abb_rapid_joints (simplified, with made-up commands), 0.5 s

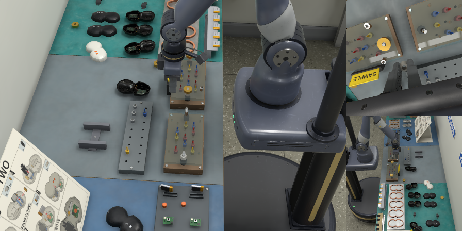R joints 0 25 120 -1 35 2, 359 -1 909, 1 -1 -100, 2 100 -1, 14. Torso joints 528. Base. Camera 313 1020 1902, 3 -67 -74, -100 -5 0
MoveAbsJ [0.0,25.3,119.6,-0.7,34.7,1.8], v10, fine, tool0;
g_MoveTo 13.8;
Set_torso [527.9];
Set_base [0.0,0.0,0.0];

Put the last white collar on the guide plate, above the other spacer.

MoveAbsJ [-11.0,23.1,125.6,0.0,30.8,12.3], v150, fine, tool0;
g_MoveTo 0.0;
